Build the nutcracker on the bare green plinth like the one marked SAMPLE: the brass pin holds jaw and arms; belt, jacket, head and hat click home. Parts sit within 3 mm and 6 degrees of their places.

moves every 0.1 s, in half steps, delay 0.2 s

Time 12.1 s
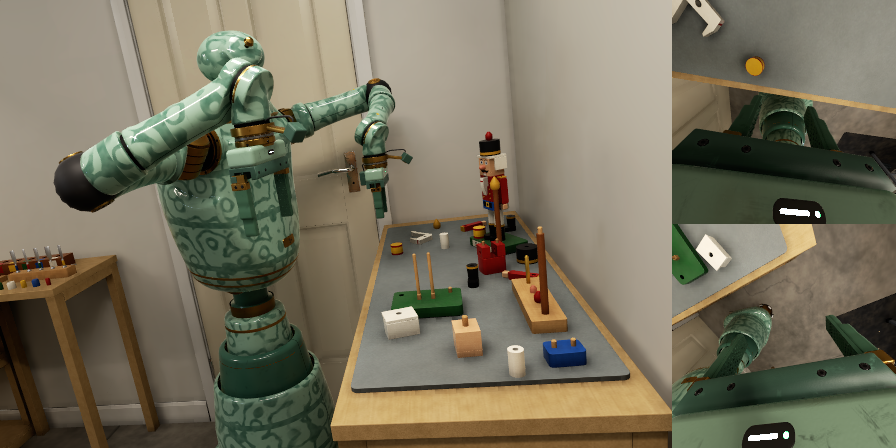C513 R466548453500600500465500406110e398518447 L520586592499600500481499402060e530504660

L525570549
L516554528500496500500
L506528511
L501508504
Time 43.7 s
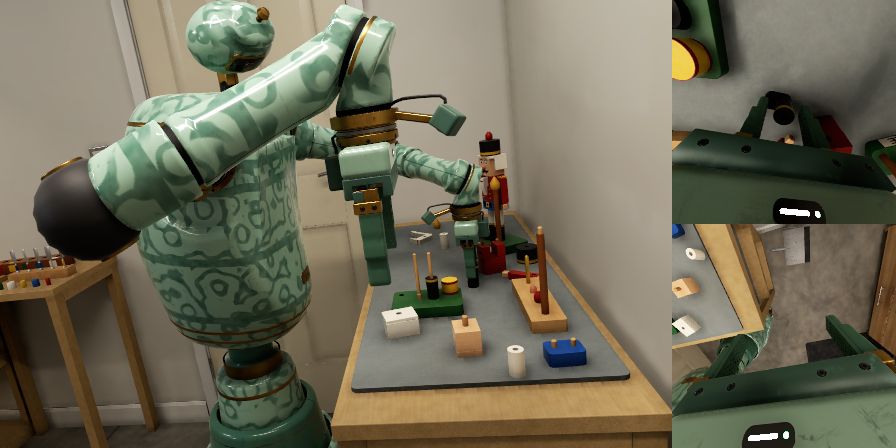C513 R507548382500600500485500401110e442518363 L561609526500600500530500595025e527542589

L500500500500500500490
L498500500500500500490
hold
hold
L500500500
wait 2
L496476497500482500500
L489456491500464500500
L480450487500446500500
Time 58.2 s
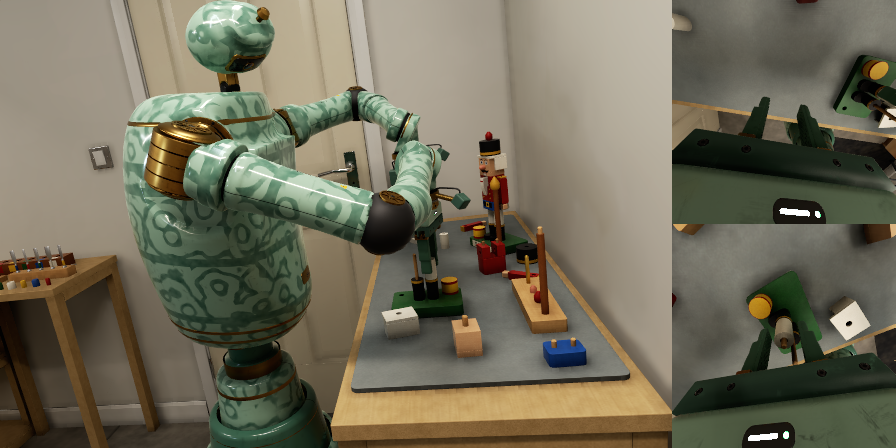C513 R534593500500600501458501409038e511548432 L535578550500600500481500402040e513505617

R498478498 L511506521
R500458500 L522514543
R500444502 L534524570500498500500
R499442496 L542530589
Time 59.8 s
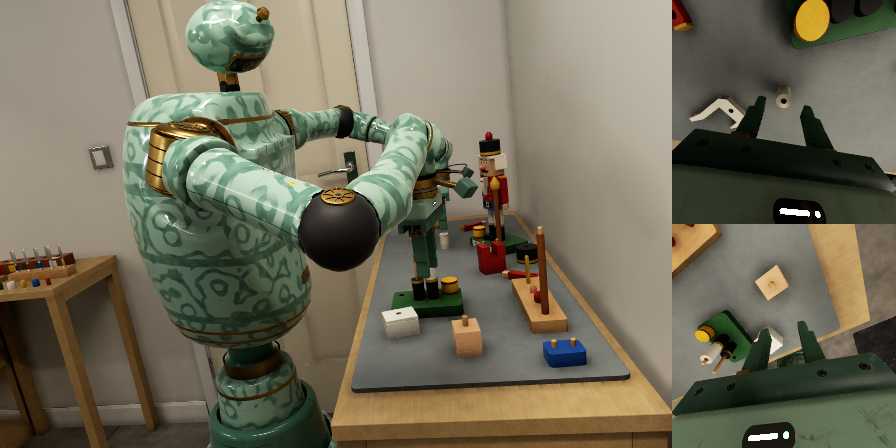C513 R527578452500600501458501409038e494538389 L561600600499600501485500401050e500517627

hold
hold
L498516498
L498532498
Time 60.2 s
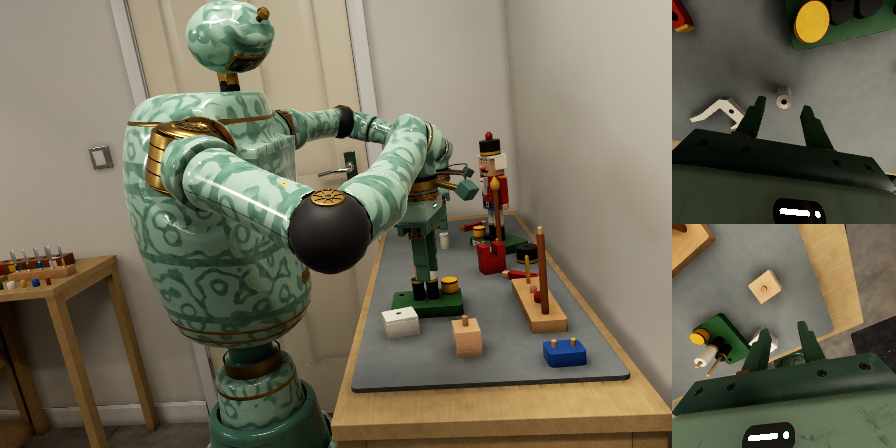C513 R526578451500600501458500409038e493538388 L561600600500600501485501401050e500517627

L498536500498500500500
L498532500
L498528500
L498524500
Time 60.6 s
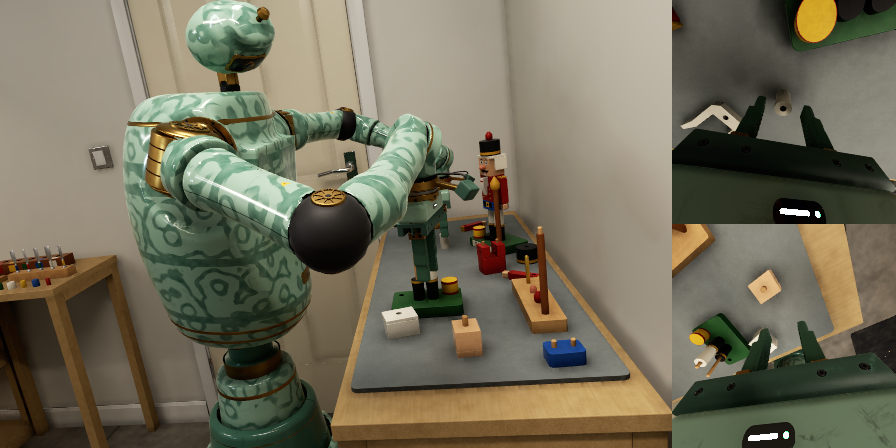C513 R526578451499600500458500409038e493538388 L561607600499600500485500401050e502519626

L500514500
hold
L498500500
L498500500500500498460
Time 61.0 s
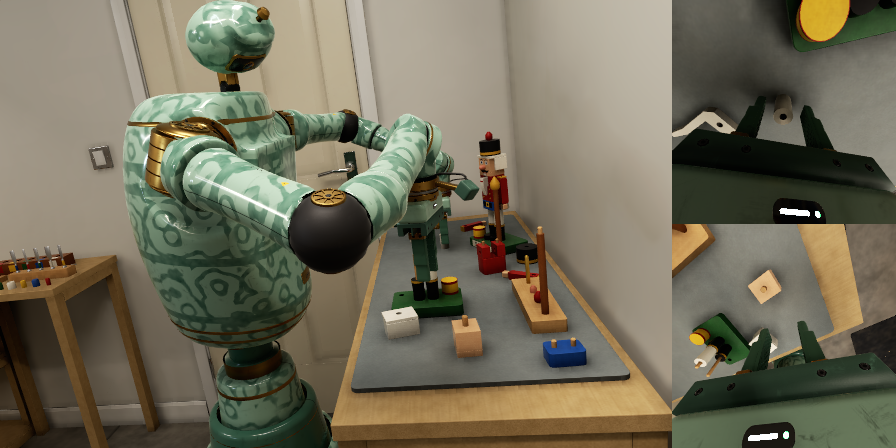C513 R526578451499600500458500409038e493538388 L561610600499600500484500401050e503520626

L498500500500500498460
L500498500500500500460
L500498498500500500478
hold
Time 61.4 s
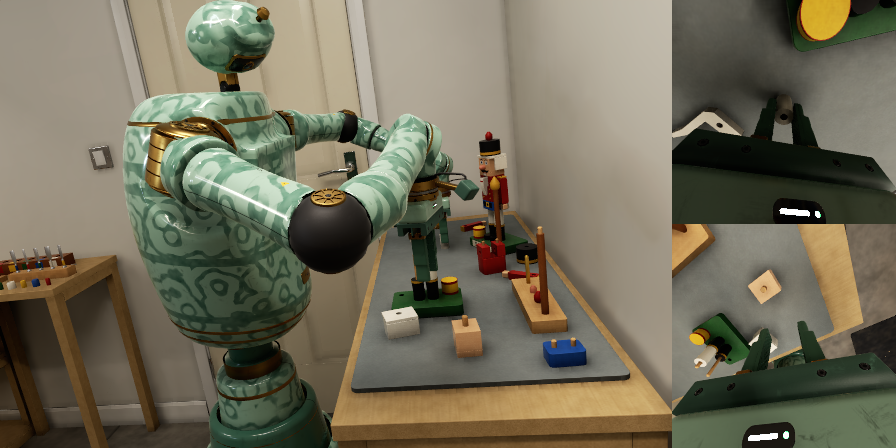C513 R526578451500600500458500409038e493538388 L560610600500600500484500401022e502520626

hold
hold
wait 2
L497476490
L491454475
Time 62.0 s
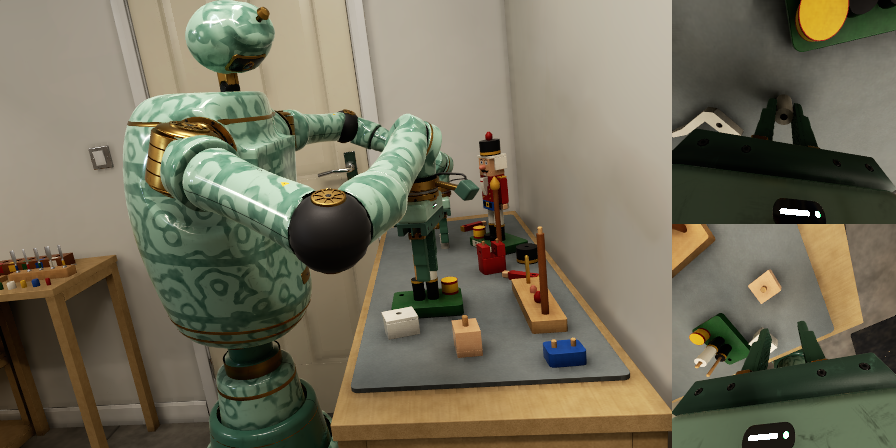C513 R526578451499600501458500409038e493538388 L561610600500600500484500401022e502520626

L480444444
L470448413
L466454394
L465460386e533478477
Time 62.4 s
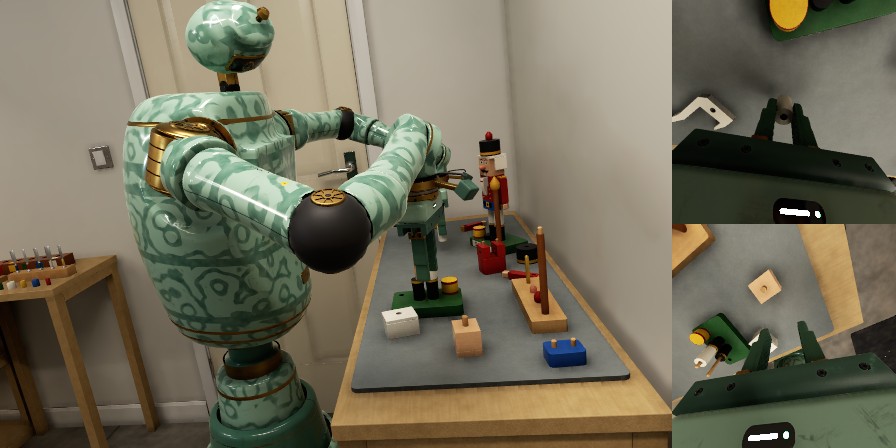C513 R526578451499600500458500409038e493538388 L557600589501600500484500401022e501517627

L463464386
L463462386
L461462386
L463464386
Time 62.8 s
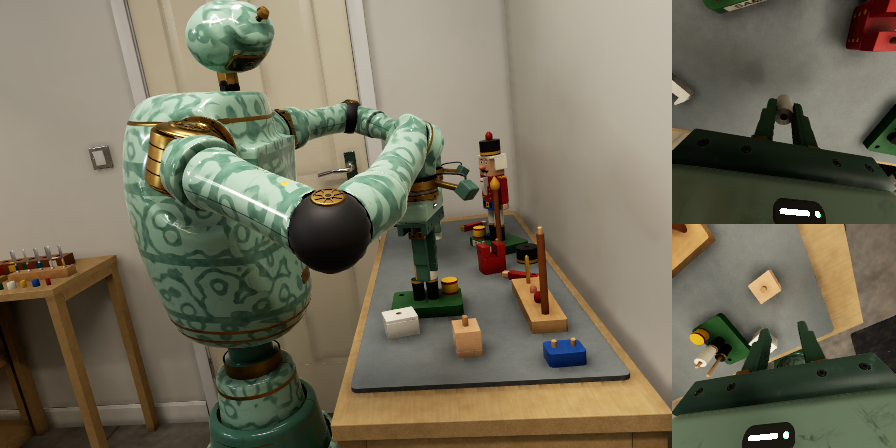C513 R526578451499600500458500409038e493538388 L549592565501600500485500401022e509513621

L463464386500502502500
L463462386
L463462386e557462414
L463464386
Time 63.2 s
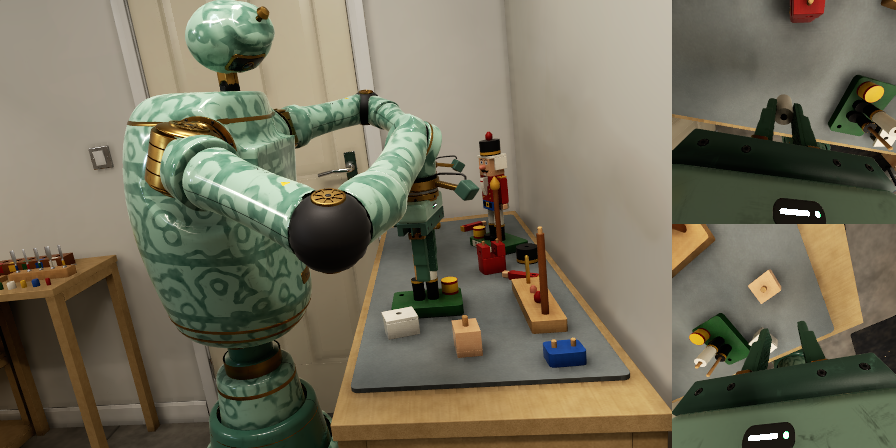C513 R526578451499600500458500409038e493537388 L541584540500600500484500401022e522507607

L463464388
L463464388
L463468390
L466478398
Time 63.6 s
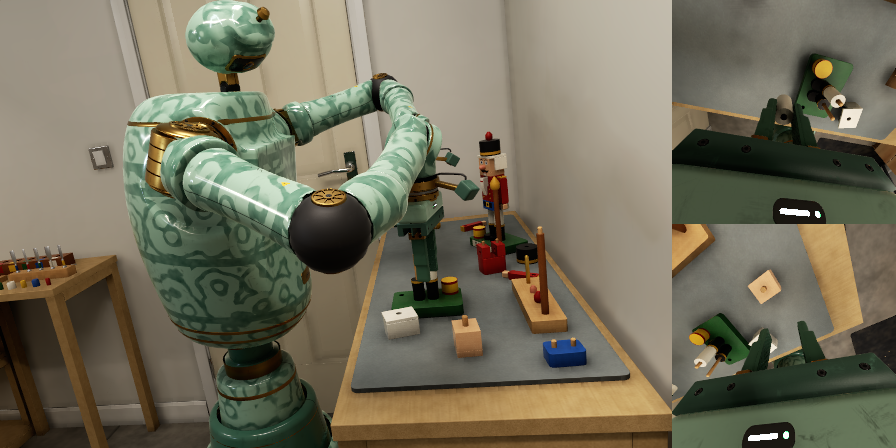C513 R526578451499600500458500409038e493538388 L533576516500600500484500401022e532499585

L476502428498502500500
L487522465
L497520490
hold
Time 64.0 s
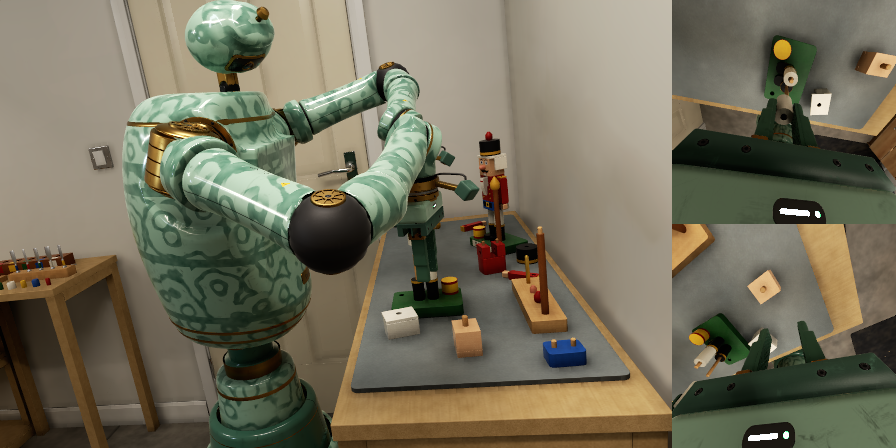C513 R526578451499600501458500409038e493538388 L528576501499600500483500401022e535497569

L500500500
L498500500
hold
L498506500500500498500
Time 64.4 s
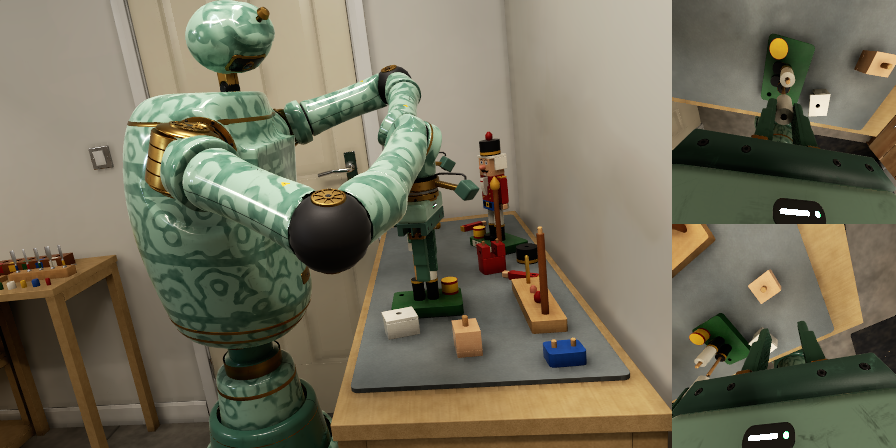C513 R526578451500600501458500409038e493538388 L528577500499600499483499401022e535498569

L496510501499500496500
L496512501
L498514500
L498518500
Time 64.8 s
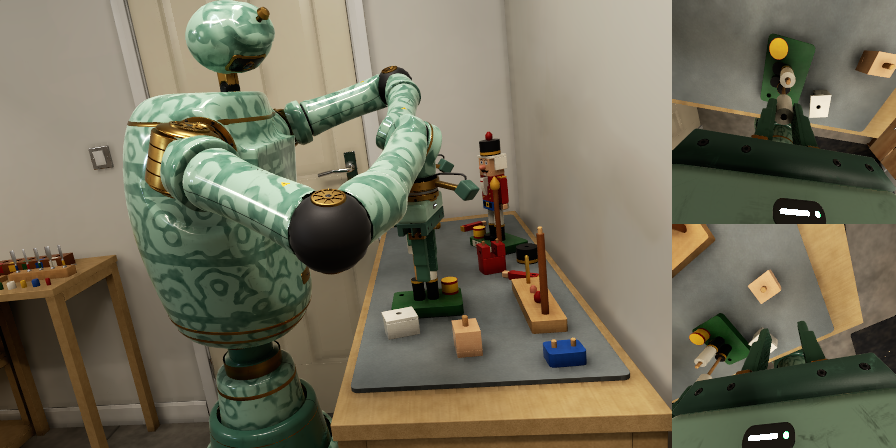C513 R526578451499600501458500409038e493538388 L527579501501600499483499401022e535499569

L498524500
L500532500
L500540500
L500540500
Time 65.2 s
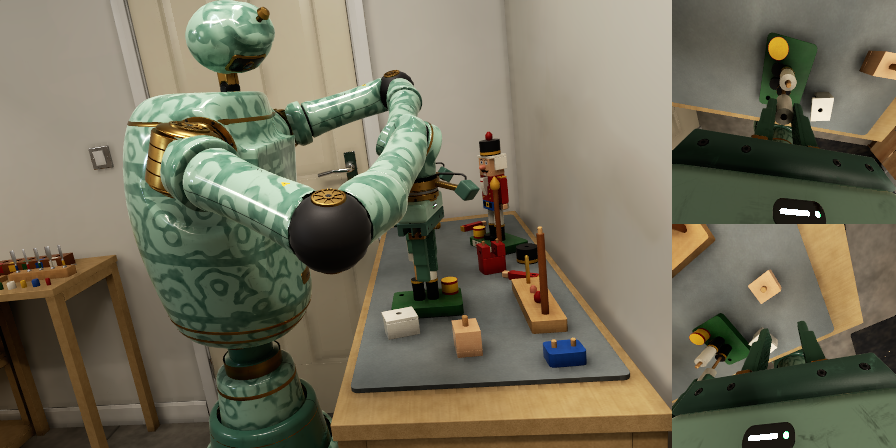C513 R526578451499600501458500409038e493538388 L527584501501600499483500401022e536503568

L498538500
L498530500
L500518500
L500508500
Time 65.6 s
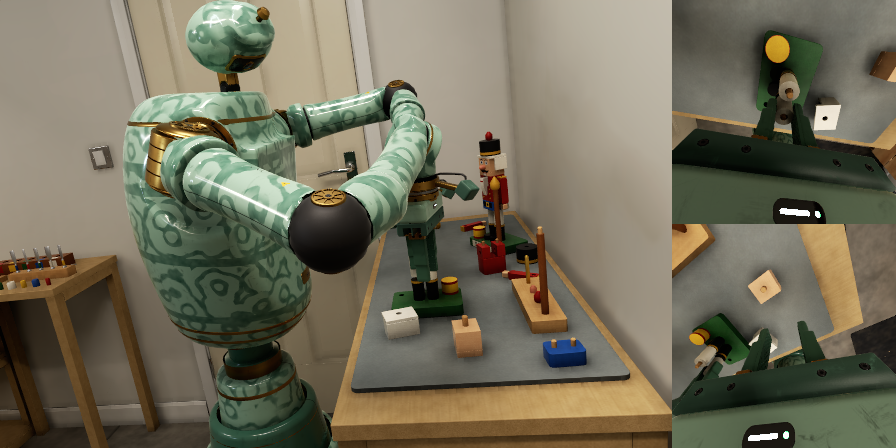C513 R526578451499600501458500409038e493538388 L527593501501600499483499401022e537508567

hold
hold
L500500500
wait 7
L500500500500500500516
hold
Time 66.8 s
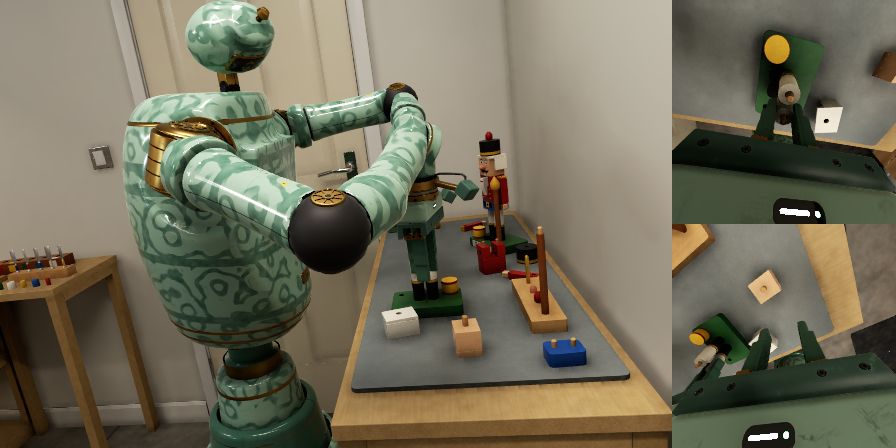C513 R526578451500600501458500409038e493538388 L527593500501600499483499401022e537509567

hold
L498498500
R500498500500500500530
R511504494500498500500 L498486500
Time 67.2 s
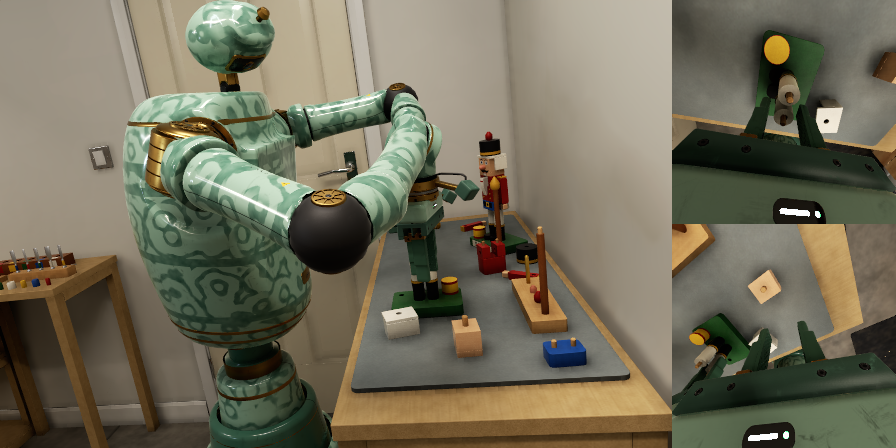C513 R526578451499600501458500409038e493538388 L527593500501600499483499401038e537509567

R531514488500496500500 L498468500
R556526480500492500500 L498452500
R579536473500486500500 L498442500
R593540467500482500500e511542535 L503448524
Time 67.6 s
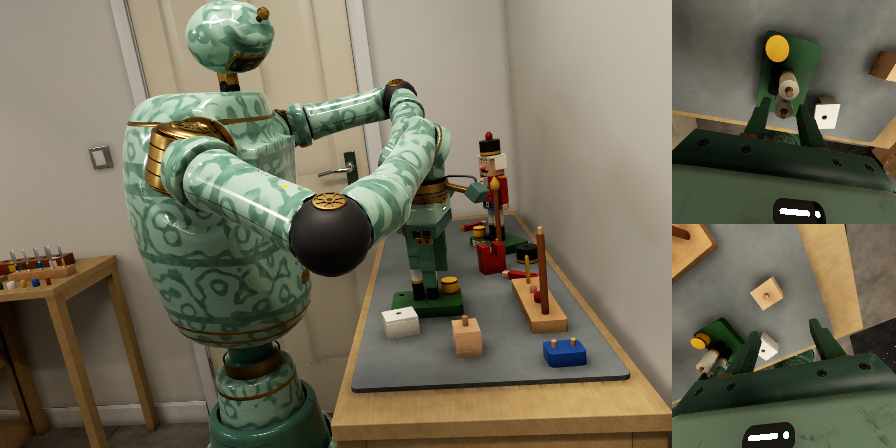C513 R533581448499600501461500408068e493540390 L527587500501600499483499401038e536505567

R595542467500478498500e514544543 L508462557
R595542467500476498500e519538550 L512478589
R596542467500476498500 L514490605
R595544467500478498500 L515496611
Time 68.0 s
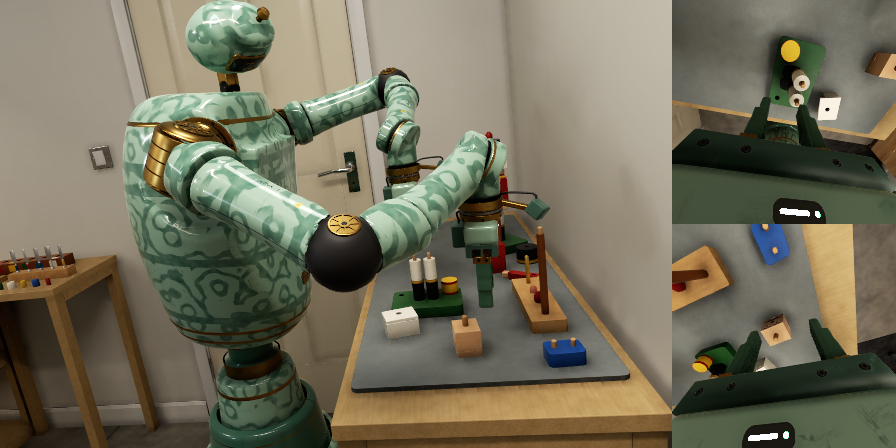C513 R553590441498600501475501403068e497548398 L529579511501600499483499401038e533499580

R591546468499482496500 L515500611502500502500
R569544475499486496500 L515500611
R544542484 L515502609
R521528491497496496500 L512500593500500502500
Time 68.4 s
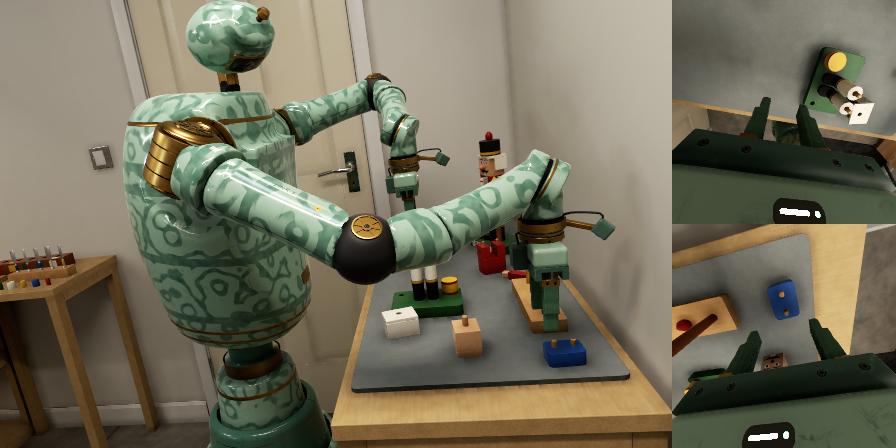C513 R571600435498600502488502401068e504550411 L532579534501600499483499401038e523501603

R508512497 L509500569
R502502498 L506500542
hold
L501500504
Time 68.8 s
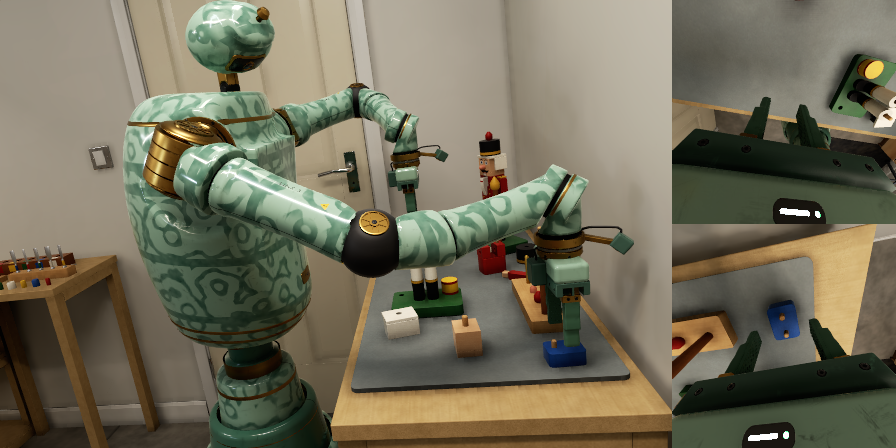C513 R574604434499600501490501400068e505550414 L535579550500600499483499402038e513504617

hold
hold
hold
R500514500
R500530500502500500500
